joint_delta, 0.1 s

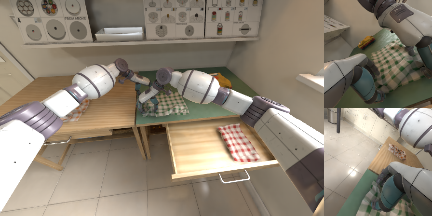R joints 95 34 -68 96 88 -68 -34, 715 0 816, -1 -4 -100, 4 100 -4, 56, tips 21 20 153, 30 96 154, 6 96 154. L joints 102 25 -71 64 104 -65 -57, 877 10 821, 1 -9 -100, -7 99 -9, 56, tips 21 -20 153, 30 -96 154, 6 -96 155. Torso joints 372. Base. Head -9 46. Camera 235 -12 1323, 69 -10 -72, -15 -99 0

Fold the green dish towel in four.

R498500499499499502498501t500500500i500500500m500500500 L497499501497499502496501t500500500i500500500m500500500 E499500
